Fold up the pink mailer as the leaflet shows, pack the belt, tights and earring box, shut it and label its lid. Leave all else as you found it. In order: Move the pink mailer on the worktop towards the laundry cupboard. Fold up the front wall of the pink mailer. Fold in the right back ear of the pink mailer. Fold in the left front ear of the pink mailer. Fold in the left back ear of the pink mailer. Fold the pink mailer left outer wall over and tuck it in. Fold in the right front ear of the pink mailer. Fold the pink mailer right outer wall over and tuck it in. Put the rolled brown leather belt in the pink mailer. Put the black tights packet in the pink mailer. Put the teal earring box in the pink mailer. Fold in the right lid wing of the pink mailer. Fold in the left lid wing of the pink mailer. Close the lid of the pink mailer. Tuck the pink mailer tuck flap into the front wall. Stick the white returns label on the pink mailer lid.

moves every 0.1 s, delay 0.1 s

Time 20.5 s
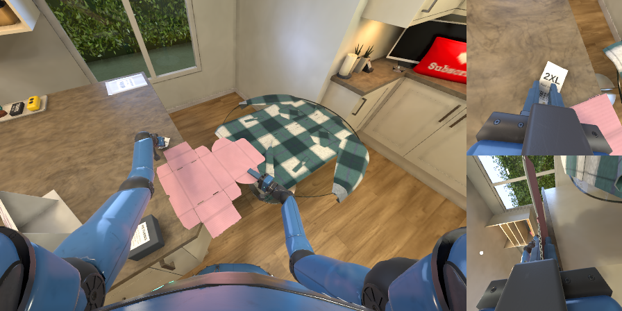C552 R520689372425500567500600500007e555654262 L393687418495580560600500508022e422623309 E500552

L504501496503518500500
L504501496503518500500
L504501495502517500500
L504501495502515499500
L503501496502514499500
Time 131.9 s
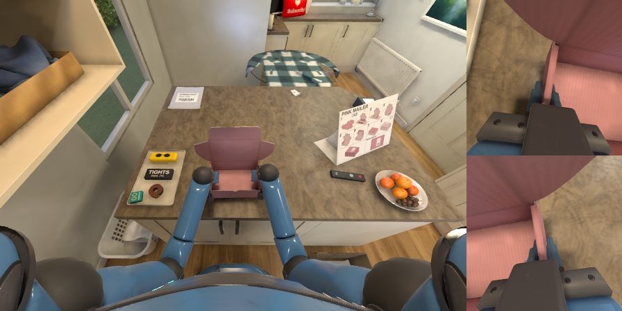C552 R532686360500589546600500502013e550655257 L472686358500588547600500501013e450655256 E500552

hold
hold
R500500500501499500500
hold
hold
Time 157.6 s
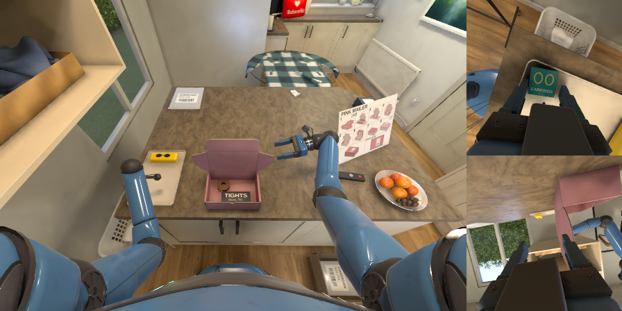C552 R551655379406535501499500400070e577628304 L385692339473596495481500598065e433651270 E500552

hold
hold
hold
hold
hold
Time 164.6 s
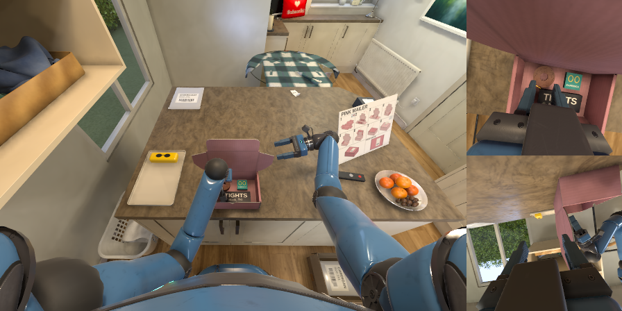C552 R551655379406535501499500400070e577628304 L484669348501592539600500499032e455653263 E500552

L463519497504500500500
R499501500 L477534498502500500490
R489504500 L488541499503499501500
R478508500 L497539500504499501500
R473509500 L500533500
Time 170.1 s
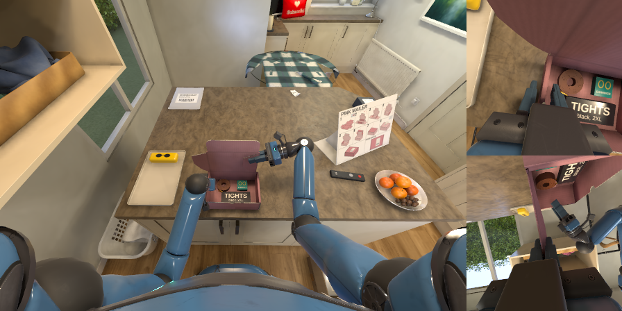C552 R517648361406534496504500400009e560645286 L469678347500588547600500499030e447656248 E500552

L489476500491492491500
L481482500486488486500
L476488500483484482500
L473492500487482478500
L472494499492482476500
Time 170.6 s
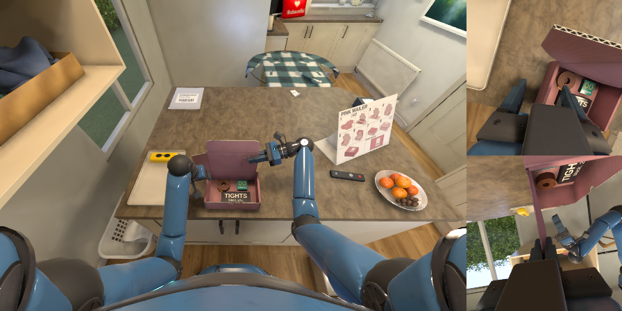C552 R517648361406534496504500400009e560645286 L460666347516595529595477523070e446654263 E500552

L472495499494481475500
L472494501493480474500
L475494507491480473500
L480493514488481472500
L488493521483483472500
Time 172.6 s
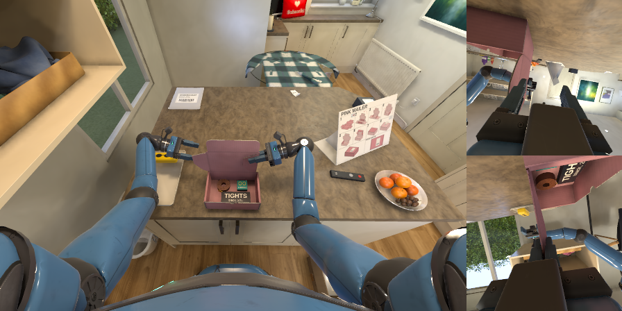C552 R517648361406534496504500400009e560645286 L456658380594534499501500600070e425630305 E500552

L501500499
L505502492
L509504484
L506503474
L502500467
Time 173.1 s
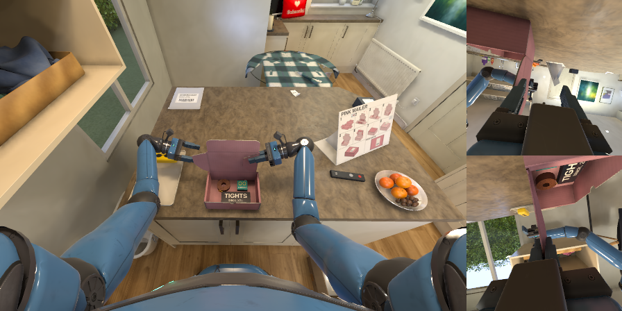C552 R517648361406534496504500400009e560645286 L459659375594535499501500600070e428636297 E500552

L506497467
L515493471
L524488481
L530483492
L532482502
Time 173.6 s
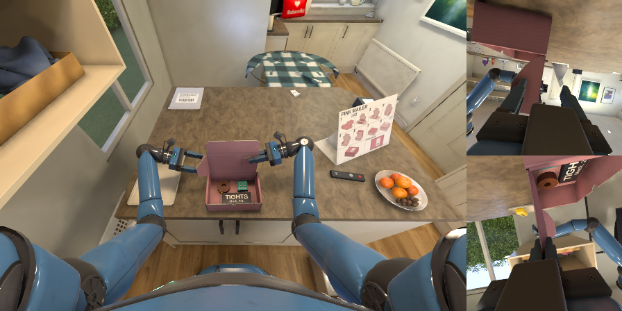C552 R517648361406534495505500400009e560645286 L466656361594535499501500600070e434645285 E500552

L532483507500500499480
L530488504
L526493499
L516497498
L506499499
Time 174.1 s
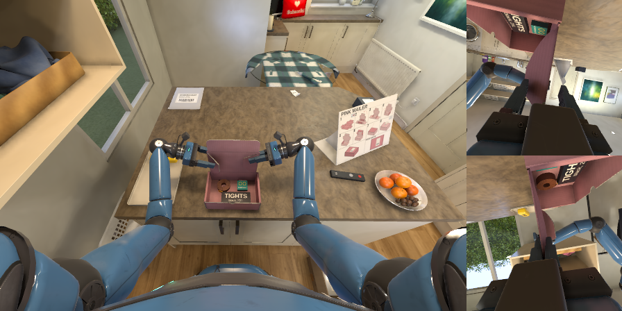C552 R517648361406534496504500400009e560645286 L482649362594534499501500600050e439646285 E500552

hold
L500500501500500500462
hold
hold
hold
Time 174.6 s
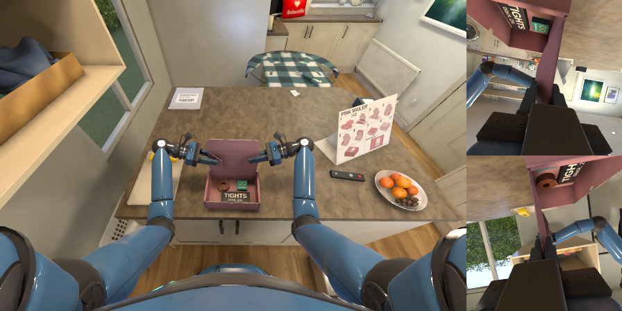C552 R517648361406534497503500400009e560645286 L483649362594534499501500600023e439646285 E500552

L499500500500500500497
hold
L500500500500499500528
hold
hold
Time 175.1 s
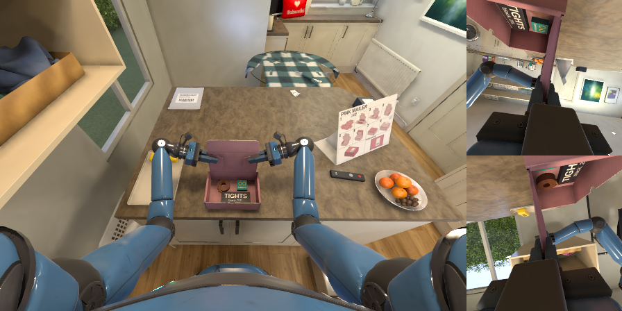C552 R517648361406535496504500400009e560645286 L482649362594534499501500600012e439646285 E500552

hold
hold
hold
L499500500
L487500501
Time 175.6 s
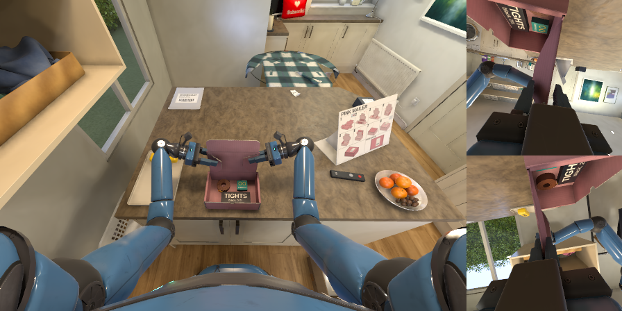C552 R517648361406534496504500400009e560645286 L482649362594534499501500600040e439646285 E500552

L473500501
L466500501
L465500500
L466500500
L469500500
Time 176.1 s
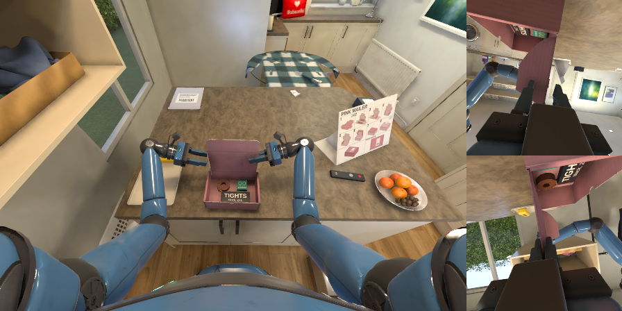C552 R517648361406534497503500400009e560645286 L467649362594534500501499600040e432644287 E500552

L480500500
L493500501500500500500
hold
L500500500
R500501499501500500500
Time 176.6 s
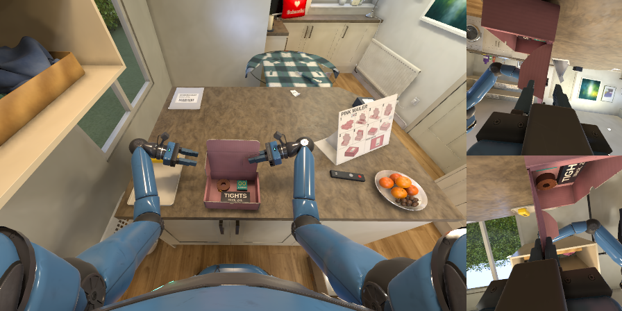C552 R517648361406534497504500400009e560645286 L460649362594534500501500600040e430643288 E500552

R499502492509500500500 L500500500
R499503483519500500500 L500498500500499501510
R499506479524500500500 L494487496505495507500
R499508479524499500500 L490476492510491515500
R500510479524499500500 L502475491512491520500
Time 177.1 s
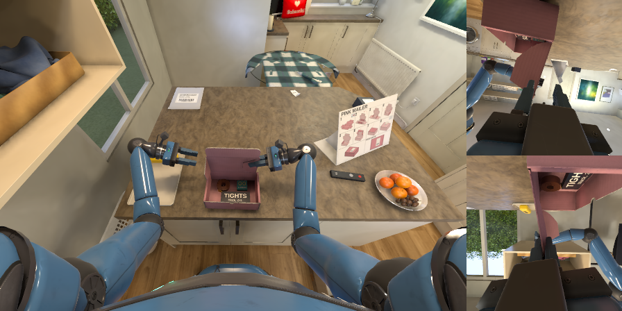C552 R517649355406535505503523403009e559650276 L459647361592538504497497600040e430644286 E500552

R500513480524500500500 L520482492511493521500
R500515483524500500500 L532491494509495522500
R500515485523500499500 L536496495509495522500
R500511491515500499500 L537499496510494522500
L536499495510493521500
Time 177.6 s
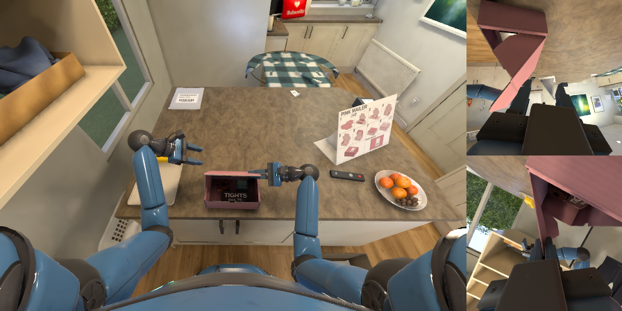C551 R516655344407530521504565424009e556655255 L471638357565570528490471595050e442649279 E500552

R500503501501500500500 L535496492511492521500
L533494489511492521500
L531492485511493521500
L529491482512493521500
L527489480512492520500
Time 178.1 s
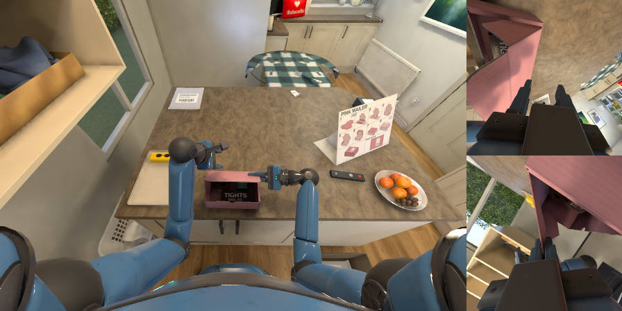C551 R516656344407529521504567426009e556655255 L489635350528581552494448585050e458651273 E500552

L525488479512493519500
L525487479511495514500
L524489478508497507500
L515502477
L505518476499500501500
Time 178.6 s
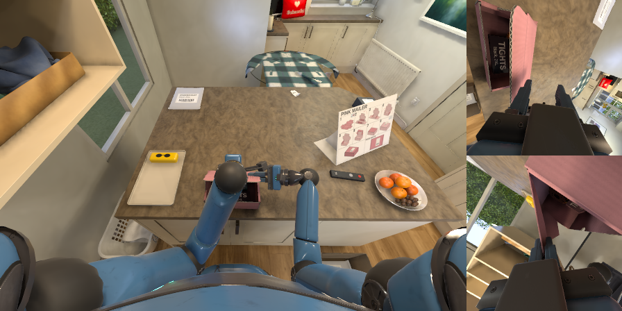C551 R516656344407529521504567426009e555655255 L503629337503573568501432573050e466651264 E500552

R500503499502500500500 L500532479496500501500
R500504498505500500500 L499542485496499501500
R500504496507500500500 L499547496
R500504494507500500500 L500544507502500500500
R500505493508499500500 L500533513505500500500
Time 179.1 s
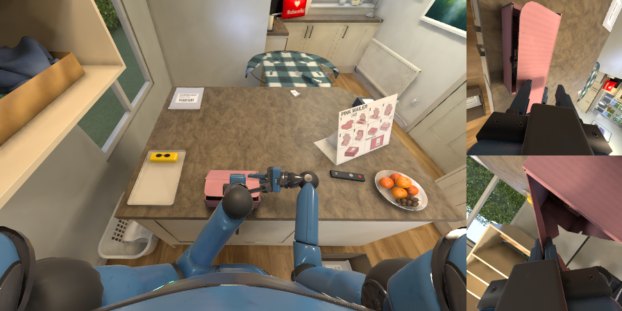C552 R516658343407528525504574433009e555656251 L503648330502576565502435576051e454655251 E500552

R500506493509498500500 L500522515507500500500
R500507493509498500500 L499513515508500500500
R500508493509499500500 L499508512508500500500
R500510493510499500500 L500509506
R499511492512498500500 L500512501
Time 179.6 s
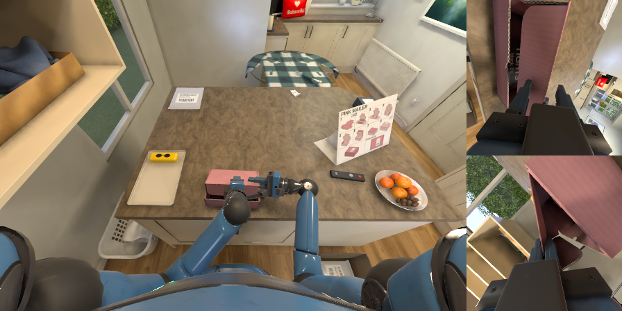C552 R516661340407524529504583445009e554656246 L503657335502568573502427568051e449656247 E500552

R499513492513498500500 L500513498
R500513492513498500500 L500513495500499500500
R500513493513499499500 L500513494498499499500
R500512494511499499500 L500513493496500499519
R500508496507499500500 L500511491492500500500
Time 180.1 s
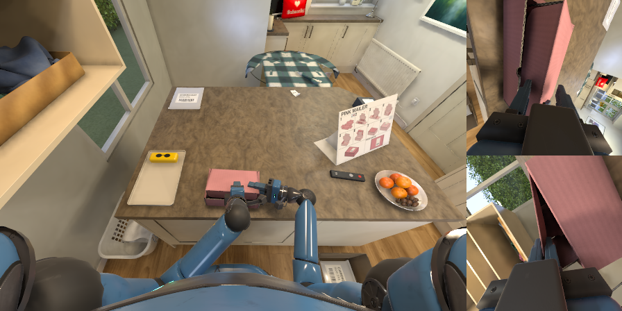C552 R516667338407516534505595469009e552656239 L503666332502570572502428570051e445656243 E500552

L500509489489499500500
R500501499500499500500 L500508487487499500500
L499508486487500500500
L500505491491500500500
L500502497
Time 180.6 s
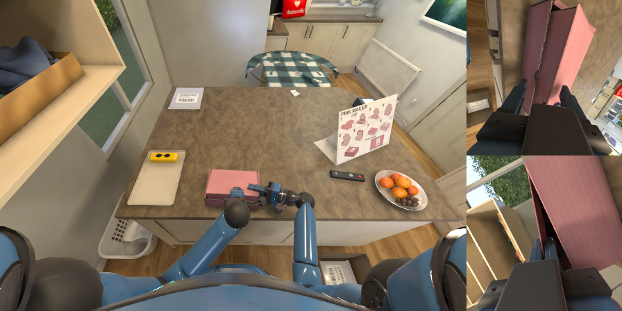C552 R516669337407515534505596473009e552656239 L503670326501582557502443582070e447656245 E500552

hold
hold
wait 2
R500500500500499500517
hold
hold
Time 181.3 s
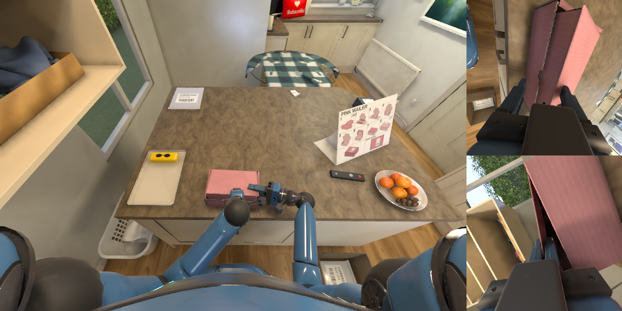C552 R516669337407515534505596473009e552656239 L503671325501584555502445584070e448656246 E500552

R499500500500500500500
hold
hold
R500498500
R500495500
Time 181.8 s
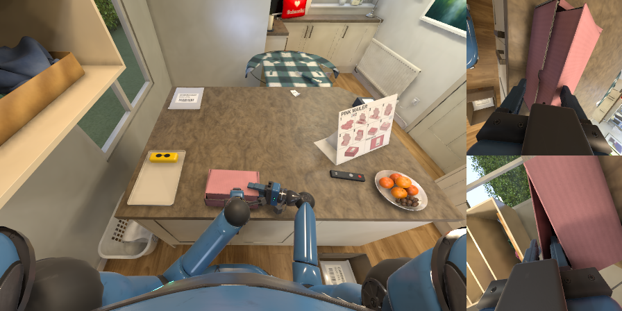C552 R516669337407515534506596473026e552656239 L503671325501584555502445584070e448656246 E500552

R509492497
R527491490
R541490485
R545490484
R536493487 L500502499497500500500
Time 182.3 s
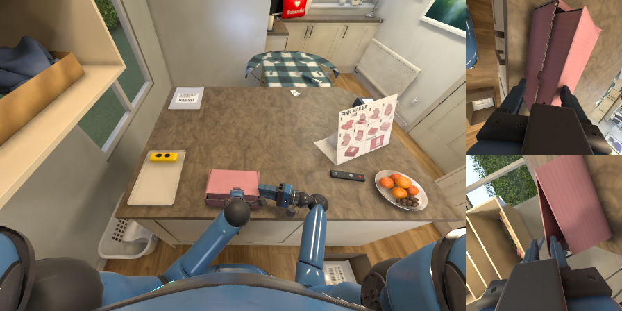C552 R531664331407515534505596473026e551656239 L503670325501584555502445584071e448656246 E500552

R518497493 L500506497492500500500
L500509495488500500500
L500510495487501500500
L500510496487500500500
L500510497486500500500
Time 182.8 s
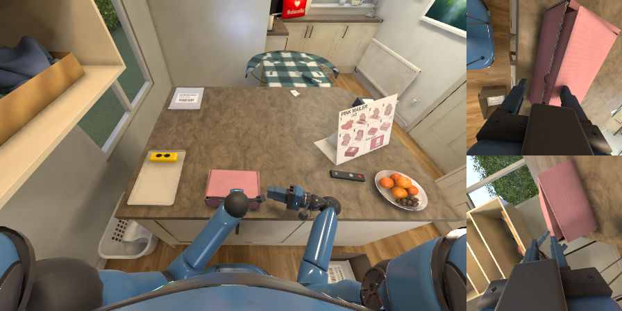C552 R536663330407515534505596473026e552656240 L503674323501592540502460592071e451656249 E500552

L500510498489500501500
L500509499
L500506499499500500500
hold
hold
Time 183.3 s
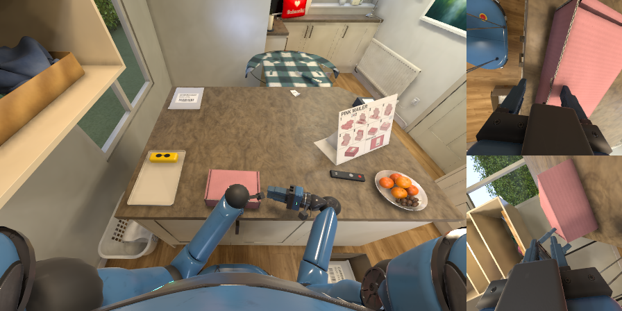C552 R536663330407515534505596473026e552656240 L503678322501596528502472596071e453655252 E500552

hold
L500501500499500500500
hold
R500499500
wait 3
R507495500502500489509 L500479500503501498500
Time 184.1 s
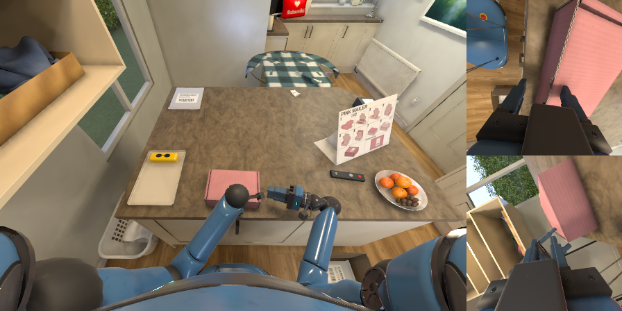C552 R536663330407515534505596473026e552656240 L503678322501596528502472596071e453655252 E500552

R514491500505499479500 L499460503506501496463
R517490499506499475500 L493463521507499497500
R517490499506499475500 L487474540508497499500
R517490502506499475500 L483474549511496499500
R516491504506499475500 L479471549515497498500
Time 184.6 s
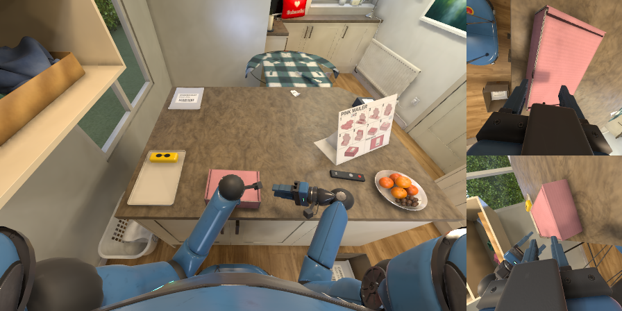C551 R543659329417543535539590481035e553656243 L500664331504593537500462593057e456654258 E500552

R515492506506499475500 L476479547517497498500
R515492508506498475500 L473489544517497499500
R515493509506499475500 L469495541517498500500
R514494511506499475500 L467498540518498501500
R514495512506499475500 L464500538519497502500
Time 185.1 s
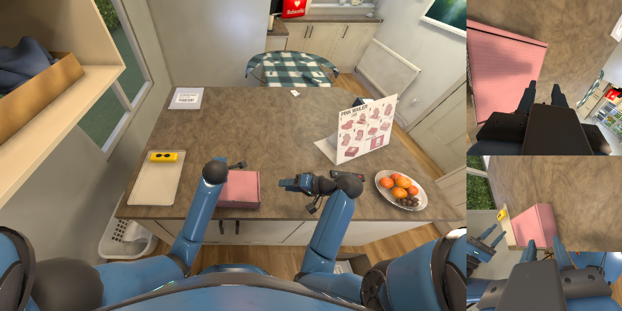C552 R552654333448575541580560492035e556656250 L485655358504576565494435576034e453654260 E500552

R514495513506499475500 L462501535518497503500
R513495513506499476500 L460500531518498505500
R513495514506499475500 L458500527519498506500
R513495514506499475500 L456499523519498506500
R512495512506499477500 L454499519519497507500
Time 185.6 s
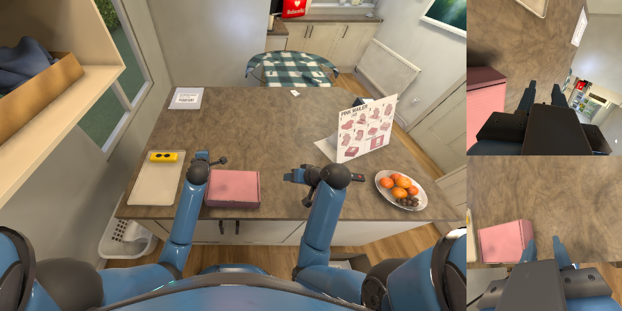C552 R560652341486586549598517499035e555655254 L463655376496550586497414550034e447656253 E500552

R507497507504500486500 L453500515519497509500
R502499502501500495500 L456500511518498509500
L473500505511498506500
L491500501
hold
